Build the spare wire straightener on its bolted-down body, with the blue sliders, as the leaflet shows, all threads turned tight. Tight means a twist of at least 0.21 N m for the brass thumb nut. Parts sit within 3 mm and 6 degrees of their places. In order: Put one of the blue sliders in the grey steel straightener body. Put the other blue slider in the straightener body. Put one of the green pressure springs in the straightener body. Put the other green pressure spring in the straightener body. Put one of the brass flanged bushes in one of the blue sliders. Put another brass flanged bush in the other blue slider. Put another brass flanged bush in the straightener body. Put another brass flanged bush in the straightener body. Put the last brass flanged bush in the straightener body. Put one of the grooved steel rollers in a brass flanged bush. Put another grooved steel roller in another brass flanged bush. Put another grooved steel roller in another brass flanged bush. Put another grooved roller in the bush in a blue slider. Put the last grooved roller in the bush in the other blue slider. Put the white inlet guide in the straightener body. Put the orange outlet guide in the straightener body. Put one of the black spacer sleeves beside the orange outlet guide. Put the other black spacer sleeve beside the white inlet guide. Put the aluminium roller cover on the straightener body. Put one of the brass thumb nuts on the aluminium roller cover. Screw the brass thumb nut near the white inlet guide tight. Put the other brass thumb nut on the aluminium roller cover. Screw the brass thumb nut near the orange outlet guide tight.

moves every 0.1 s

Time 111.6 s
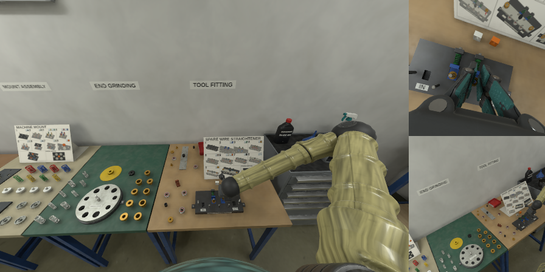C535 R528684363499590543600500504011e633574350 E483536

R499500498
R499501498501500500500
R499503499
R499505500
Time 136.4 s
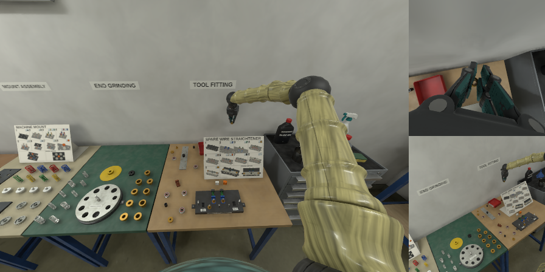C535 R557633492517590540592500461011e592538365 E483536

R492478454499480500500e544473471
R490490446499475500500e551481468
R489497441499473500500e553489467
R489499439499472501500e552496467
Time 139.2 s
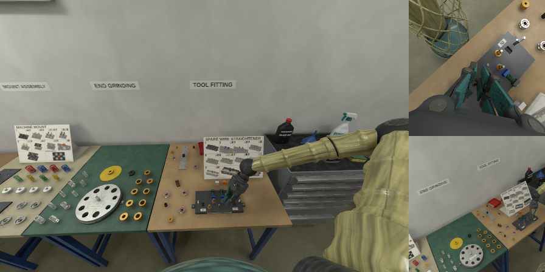C535 R533682350464591478447500585011e649562333 E483536

R500504499
R500503500
R500502500
R499502500
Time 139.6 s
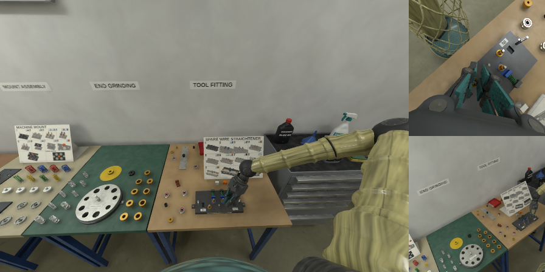C535 R533684350464590477446500584011e648563334 E483536

hold
hold
hold
hold
R499500498500500501500
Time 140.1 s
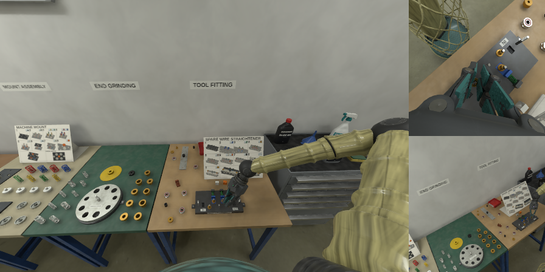C535 R533684350464590477446500584011e648563335 E483536

R498501498
R499503499
R499504500
R499505500
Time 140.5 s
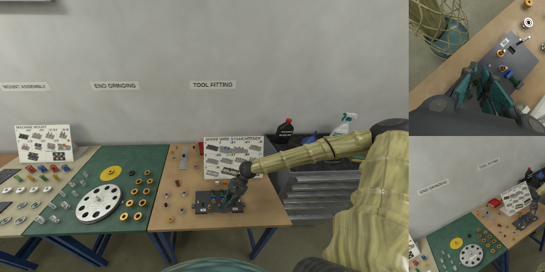C535 R533686350463590477446500584011e648563335 E483536

R500505499
R500506499
R499505500
R499505500
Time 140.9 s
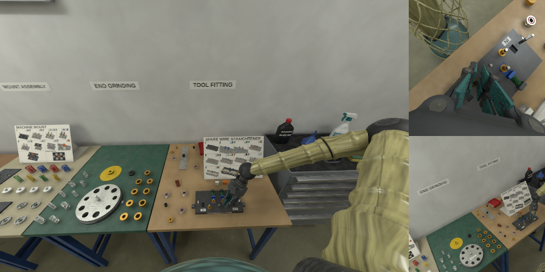C535 R533688350463590477446500584011e647564336 E483536

R500505500
R500505500
R499504500
R499505500
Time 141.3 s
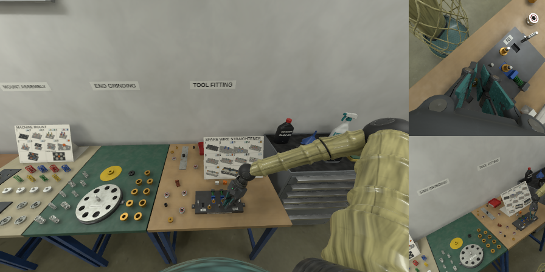C535 R533691350463590477446500584011e645564338 E483536

R500505500
R500505500
R499504500
hold
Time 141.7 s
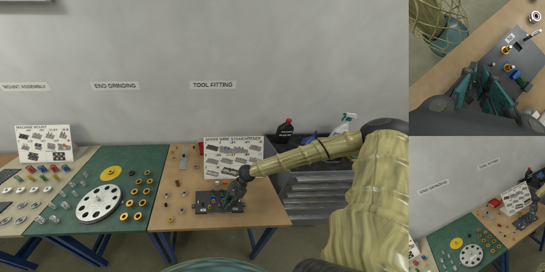C535 R533692350463590477446500584011e645565339 E483536

hold
R500500500
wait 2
R499500500
hold
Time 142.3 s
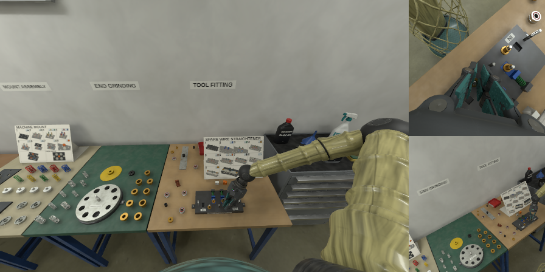C535 R533692350463590477446500584011e645565339 E483536

hold
R500500500
hold
R500500500500500500510
R500500500500500500505
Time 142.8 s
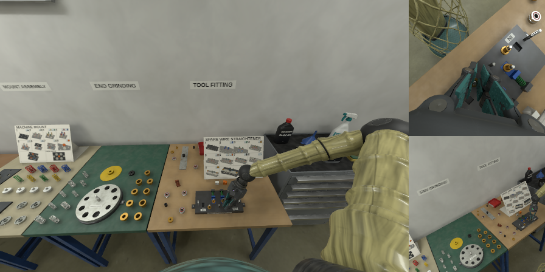C535 R533692350463590477446500584011e645565339 E483536

hold
hold
R499498499
R499495499
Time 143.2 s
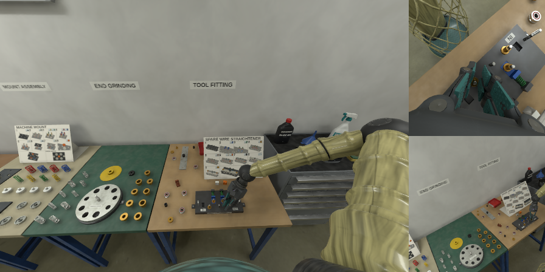C535 R533692350463590477446500584016e645565338 E483536

R498490499
R498481500
R495476503
R487480509501500499500
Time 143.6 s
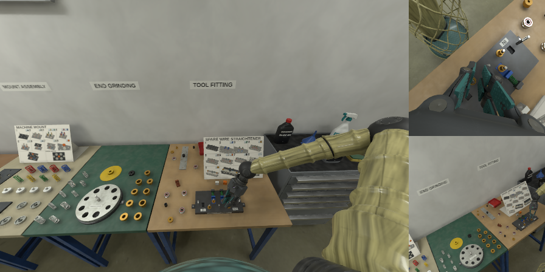C535 R532685351463590477447499585016e646562336 E483536

R479488515501500497500e478487520
R469495523502500496500e463486532
R462500530503500496514e451485539
R457501534503500495500e443486541
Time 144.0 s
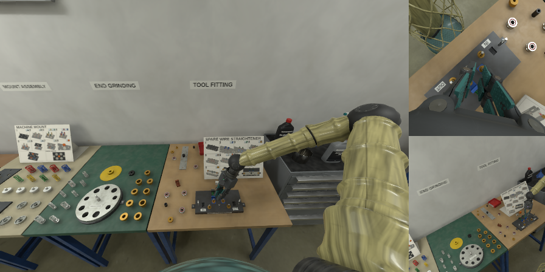C535 R522682358467592480447499585017e631555349 E483536

R453501535503500495500e440488539
R452501536504500495500e438491535
R453501537504500495500e439494530
R455501539504500495500e442496525
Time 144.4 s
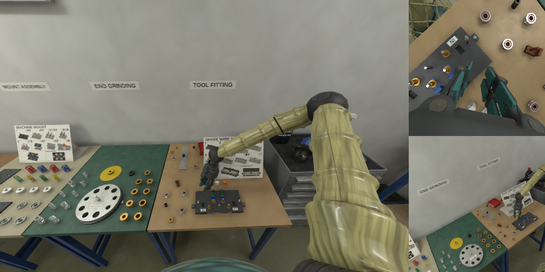C535 R499683376476596484446500584030e605552365 E483536

R457501541504501495500e445498521
R459500542504501495500e448500517
R461500544505500495500e449504515
R463500547505500495500e452504512
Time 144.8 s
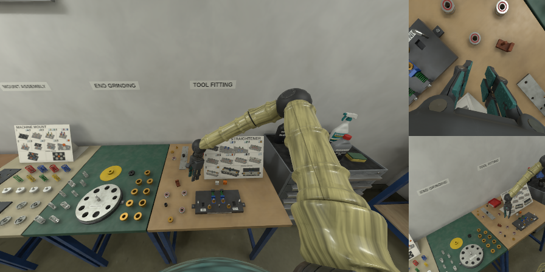C535 R481683395484598489446500584030e581552373 E483536

R466500549504500495500e452508511
R467500550504500495500e454511509
R469500551505500495500e454512507
R471499549505500495500e457513505
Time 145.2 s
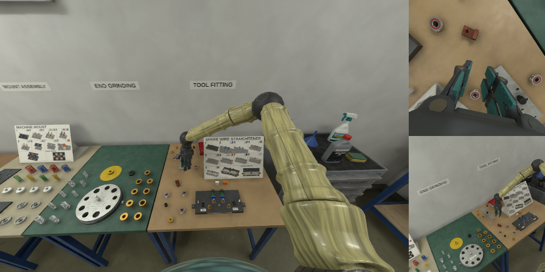C535 R466683417492599494446501584030e560557377 E483536

R473499545504501496500
R478499538504501496500
R483500530503500497500
R487499523503500498500
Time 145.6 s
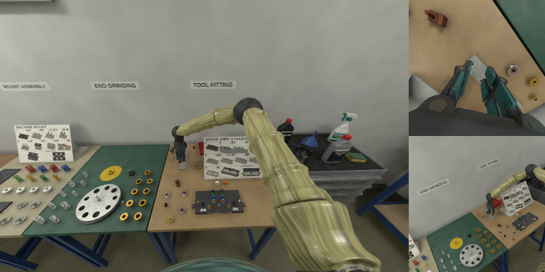C535 R455683433497600498446501584030e544563378 E483536

R492500517502500498500
R495500512
R497500507
R499500503501500500500
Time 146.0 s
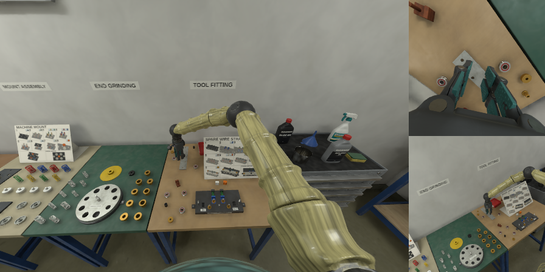C535 R452683439499600499446500584030e538566378 E483536

hold
R500500500501500500500
hold
B501500500
